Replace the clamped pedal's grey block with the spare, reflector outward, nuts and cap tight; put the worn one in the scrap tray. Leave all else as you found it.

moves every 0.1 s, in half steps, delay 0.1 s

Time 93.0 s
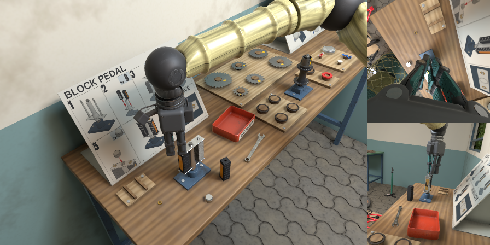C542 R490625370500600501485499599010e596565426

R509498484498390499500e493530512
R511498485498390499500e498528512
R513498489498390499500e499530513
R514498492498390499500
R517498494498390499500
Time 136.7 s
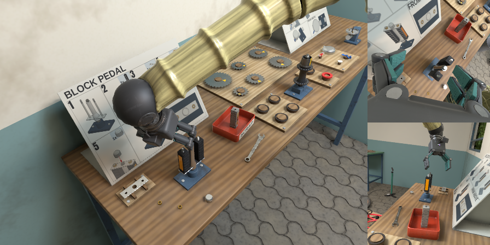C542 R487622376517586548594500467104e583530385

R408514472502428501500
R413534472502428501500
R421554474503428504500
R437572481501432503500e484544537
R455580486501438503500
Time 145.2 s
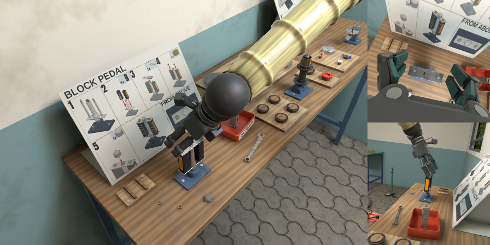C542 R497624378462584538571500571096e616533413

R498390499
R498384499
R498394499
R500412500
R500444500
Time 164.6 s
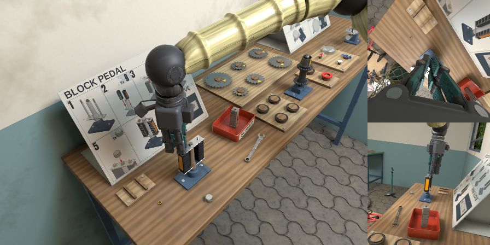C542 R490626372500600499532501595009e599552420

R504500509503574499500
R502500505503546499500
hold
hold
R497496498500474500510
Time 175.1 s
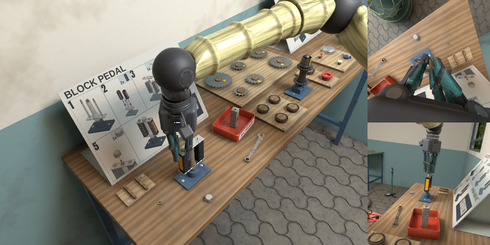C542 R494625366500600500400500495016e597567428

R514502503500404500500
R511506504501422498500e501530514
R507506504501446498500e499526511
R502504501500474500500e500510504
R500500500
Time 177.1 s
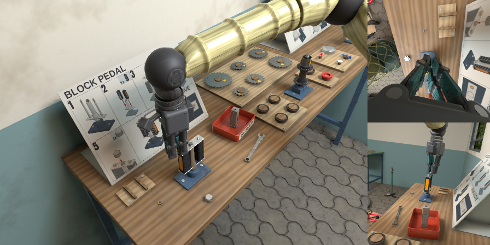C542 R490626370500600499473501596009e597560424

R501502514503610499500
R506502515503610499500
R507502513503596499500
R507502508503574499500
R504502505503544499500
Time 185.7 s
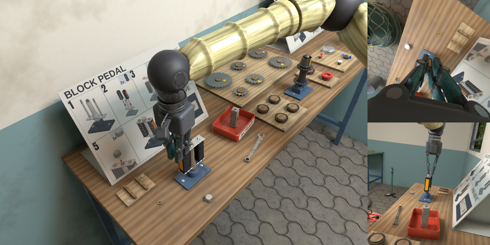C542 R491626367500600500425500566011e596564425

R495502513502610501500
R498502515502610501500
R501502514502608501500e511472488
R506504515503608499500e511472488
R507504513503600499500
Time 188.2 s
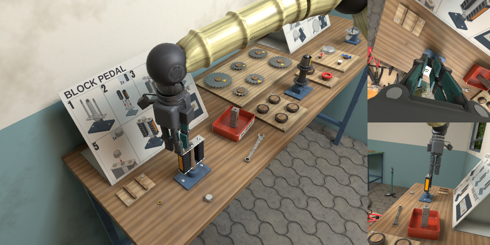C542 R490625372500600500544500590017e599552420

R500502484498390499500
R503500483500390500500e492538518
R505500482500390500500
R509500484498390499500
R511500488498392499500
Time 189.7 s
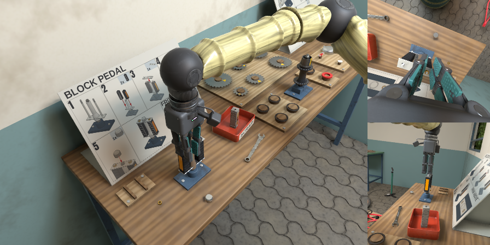C542 R498625368500600500435500424016e599576433

hold
hold
R495502497500524500484
R494502494500546500500
R492502493500556500500
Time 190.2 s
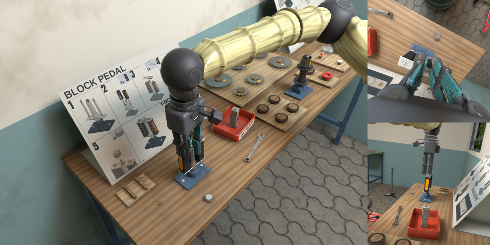C542 R498626368500600500435500424013e598576433

R494502494500556500500
R494502494500556500500
R493502496500554500500
R495502497500542500500
R497502498500528500500
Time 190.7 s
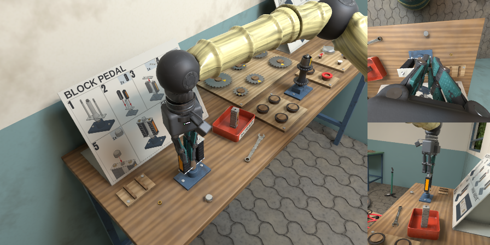C542 R496626367500600500407500464009e597572431

R498502499500520500500
R498502499500520500500
R498502499500520500500
R498502499500518500500
R498502499500518500500
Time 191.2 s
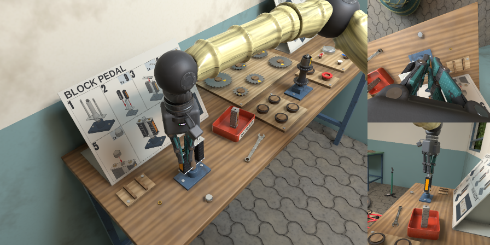C542 R495626366500600500401500485009e597571430

R498502499500520500500
R498502499500520500500
R498502499500520500500
R498502499498518499500
R498502499498522499500
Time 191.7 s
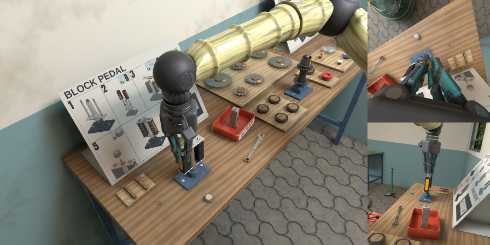C542 R494626366500600500400500502009e597569429

R496502500500534500500
R493502501500548500500e497494496
R493502501500554500500
R494502503500554500500
R495502502500542500500
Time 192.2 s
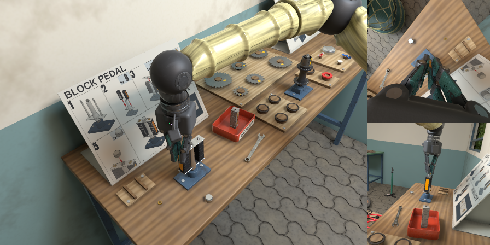C542 R492626367500600500406500535009e596567427

R497502501500526500500
R497502501500520500500
R499502502500520500500
R499502502500518500500
R499502502500520500500
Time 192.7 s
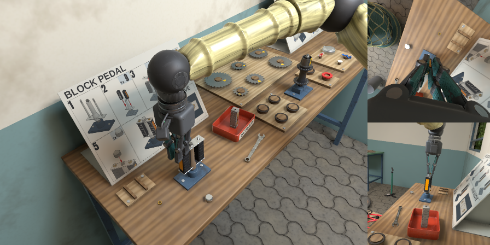C542 R491626367500600500419500559009e596565426

R496502503500534500500
R495502504500546500500
R498502503500540500500
R499502502502526501500
R499502502500520500500
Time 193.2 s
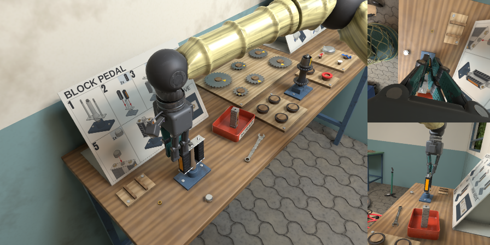C542 R491626368500600500438500579009e596563425

R499502502500520500500
R499502502500518500500
R499502502500520500500
R498502503500534500500
R499502506500548500500
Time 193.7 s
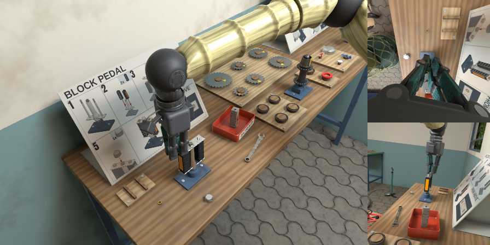C542 R490626369500600500456500590009e596561424

R499502506500554500500
R501502507500552500500e503490495
R500502504500540500500
R501502503500528500500
R501502503502520501500
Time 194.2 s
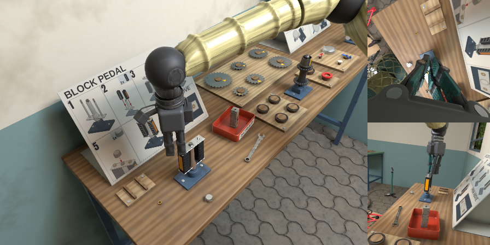C542 R490626371500600499497501600009e597558423

R502502501503518499500
R501502503501518498500
R501502503500522500500
R503502504500534500500
R503502506500548500500
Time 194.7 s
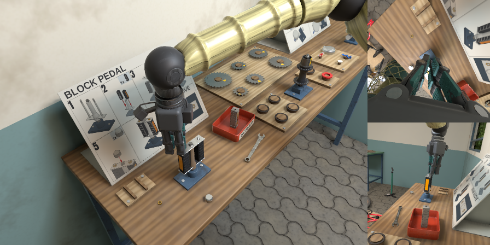C542 R490626371500600500515500599009e598556422

R505502507500554500500
R505502507500556500500
R506502506500554500500
R506502506503554499500e507486495
R507502504501556498500e506486494
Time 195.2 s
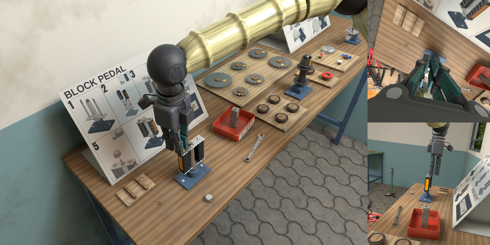C542 R490626373500600499559501581009e600552420

R507502504500556500500
R509502505500554500500
R508502502501552498500
R506502501501532498500
R503502499500512500500
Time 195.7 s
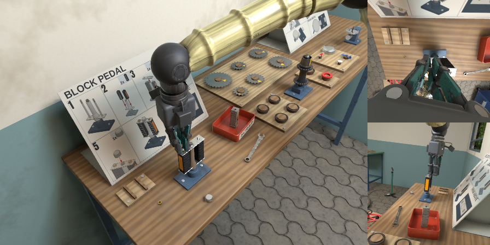C542 R492626375500600500591500542009e602547418

R501502498500502500500
hold
R501502498500496500510
R497498496500474500507
R494494494500448500500
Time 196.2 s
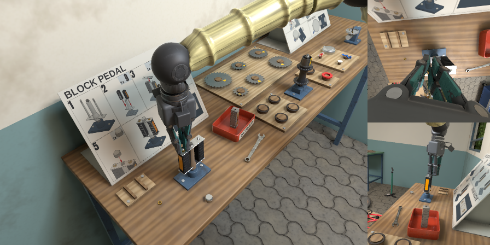C542 R492626375500600500593500538009e603547418

R491496492500420500500
R488498489500402500500
R490498485500392500500
R493498484500390500500
R497498485500390500500
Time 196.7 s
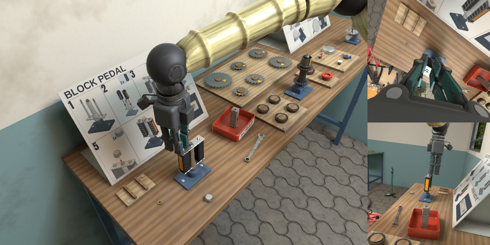C542 R490625372500600500542500591016e599554421

R500500484500390500500
R503500483500390500500e490538517
R505500482498390499500
R511502485498392499500
R513500489500390500500
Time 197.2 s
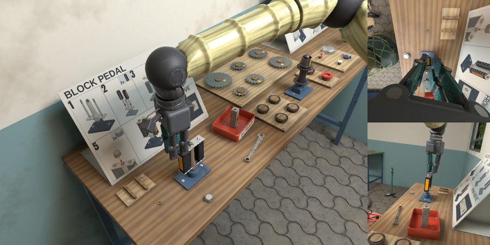C542 R490625368500600500444500583016e596563425

R514498492500390500500
R516500493498390499500
R515504497498392499500
R514504499500408500500
R512506500500428500500
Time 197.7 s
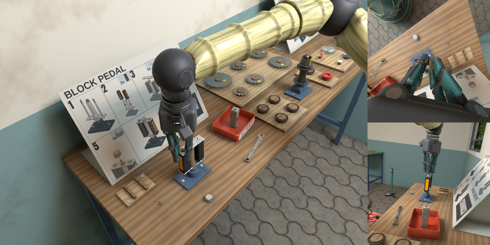C542 R494625367500600500400500496016e597570429

R505506498501458498500e500518509
R502504501501484498500
hold
hold
R497502498500524500484
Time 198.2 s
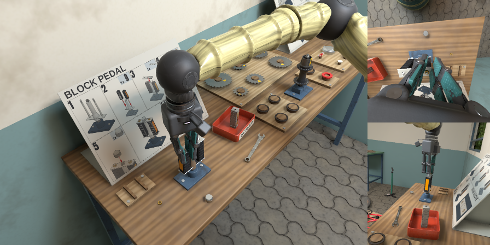C542 R496626367500600501408500462016e597573431

R492502498500548500500
R490502497500558500500
R492502498500558500500
R492502498500558500500
R491502500500558500500
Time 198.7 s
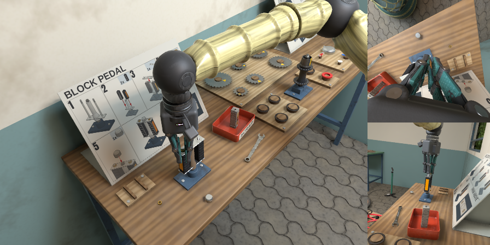C542 R494626366500600500400500493009e596570429

R493502501499558502500
R493502501499556502500
R492502502500556500500
R492502502500558500500
R494502503502558501500
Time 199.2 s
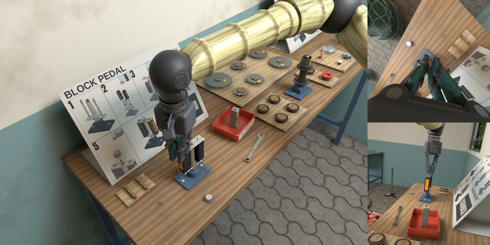C542 R492626367500600500413500549009e596566427

R494502503502556501500e499490493
R494502506500556500500
R494502506500554500500
R495502504500542500500
R498502503500526500500
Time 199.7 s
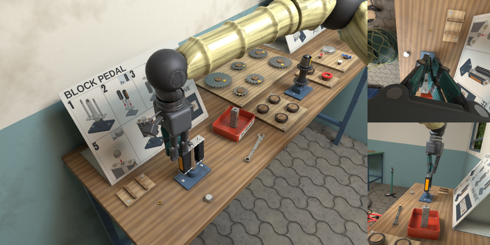C542 R490626368500600500449500586009e596563425

R499502502500520500500
R499502502502518501500
R499502502502518501500
R499502502500522500500
R498502503500534500500
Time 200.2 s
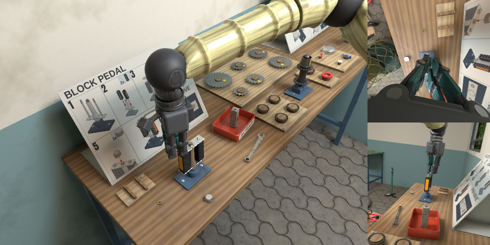C542 R490626369500600500468500595009e596561424

R499502506500548500500
R499502506500556500500
R501502507502556501500
R501502507502556501500
R501502507502554501500
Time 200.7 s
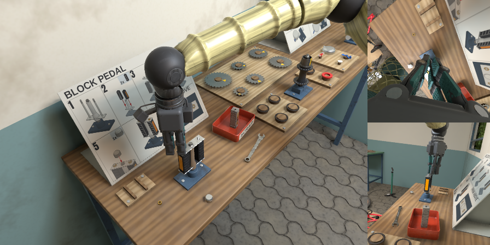C542 R490626371500600500510500600009e598557422

R502502505500540500500
R501502503500526500500
R501502503500520500500
R501502503500520500500
R501502503500520500500e503500502
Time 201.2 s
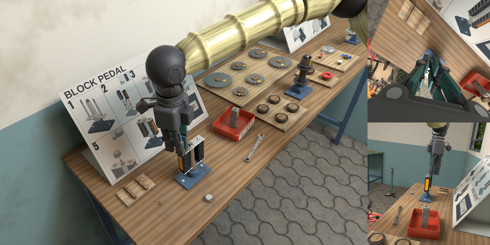C542 R490626372501600500541500591009e599554421

R501502503502518501500
R502502501502518501500
R498500499500494500500
hold
hold
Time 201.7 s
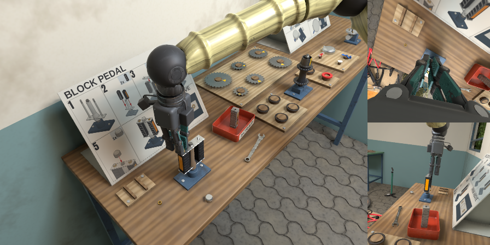C542 R490626373500600500552500585009e599553421

hold
hold
R502500501500512500500
R501500503500524500500
R503500504500530500500
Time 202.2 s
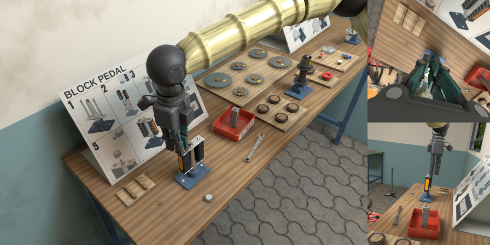C542 R490626373500600500555500584009e599553421

R503500504499530502500
R502500501500520500500
R500500500
hold
hold
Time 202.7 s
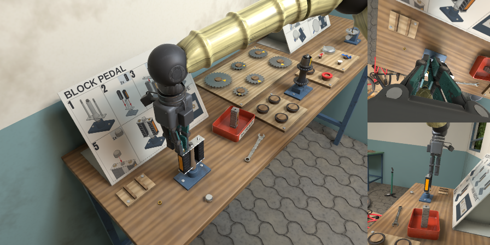C542 R491626374500600500568500574009e600552420

R497496496500474500510
R495494493500446500507
R495494488499420502500
R494496485499402502500
R497498485500394500500
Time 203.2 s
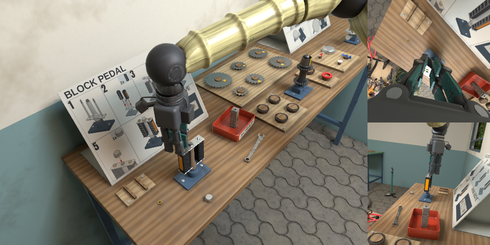C542 R490625372500600500529500596017e599554421

R498500483500392500500
R504502481500390500500
R507500483500390500500
R510500487500390500500e495536518
R513500489498390499500
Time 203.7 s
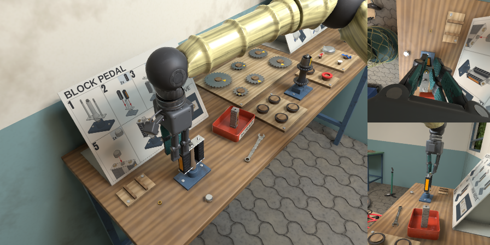C542 R490625368500600500442500582016e596562425

R516502493500390500500
R516500493500390500500
R516498495500390500500
R516502500498394499500
R515502506498396499500
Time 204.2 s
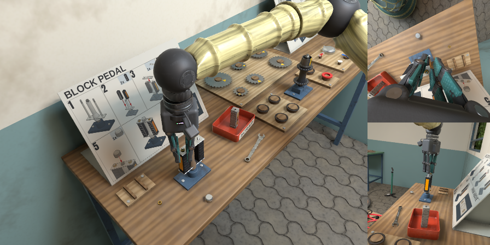C542 R495625366500600500401499483016e597570429

R512504507500408500500e503530515
R509508505500426500500e502528513
R506506501500454500500
hold
hold
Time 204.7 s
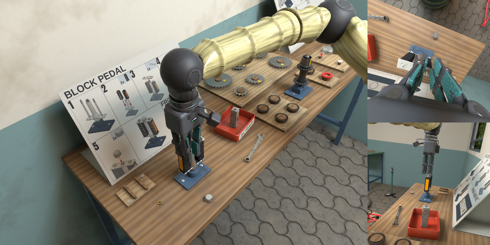C542 R497626368499600500432499427016e598577433

R495502497501522498484
R493502496500544500500
R492502493500554500500
R492502493500556500500
R502500501500486500500
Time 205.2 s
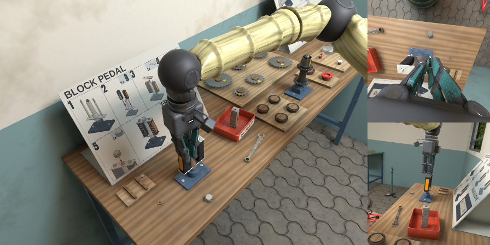C542 R496626367500600500413500450010e598575432

hold
hold
hold
hold
R498500499500514500500
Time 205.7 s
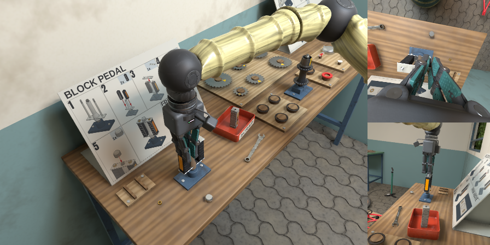C542 R497626367500600500420500440009e598575432

R497500498500526500500
R495500497500532500500
R496500495500530500500
R497500496500520500500
hold
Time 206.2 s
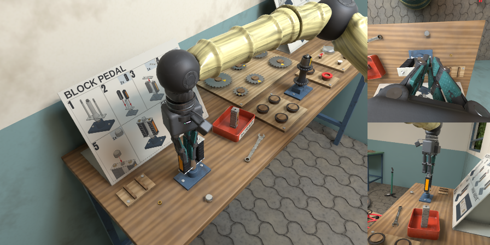C542 R496626367500600500409500459010e598573431

hold
R500500500500500500510
R500498500500500500506
hold
hold
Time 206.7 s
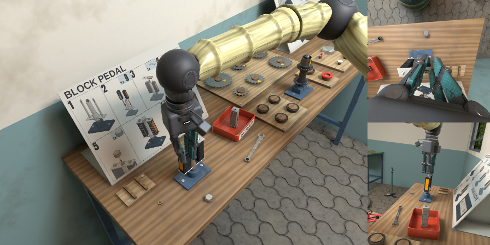C542 R496626367500600500408500460016e597573431

R501498498
R501484498
R497470498500504500500
R484458488500516500500
R469456478500530500500
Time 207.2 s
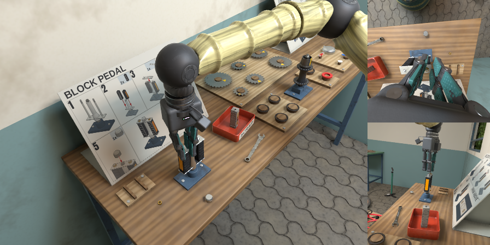C542 R495621367500600500407500463016e598571430

R454470467502540501500
R444494464502548501500
R450530467500554500500e451500468
R459558475500560500500
R475578484500566500500
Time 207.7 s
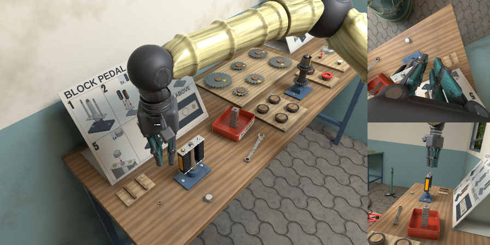C542 R483621358500600500400500504016e587566421

R484582488501568503500
R491586492501564503500
R496586495499560502500
R497578496499550502500
R498564499500538500500
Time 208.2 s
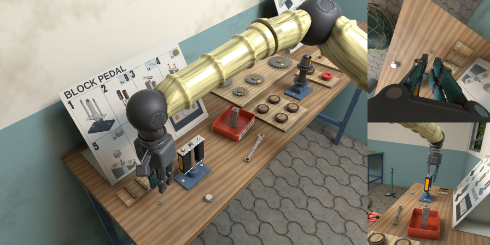C542 R479643356500600500419500559016e581570419

R501546498500526500500
R501530498500514500500
R500514500502506501500
hold
hold
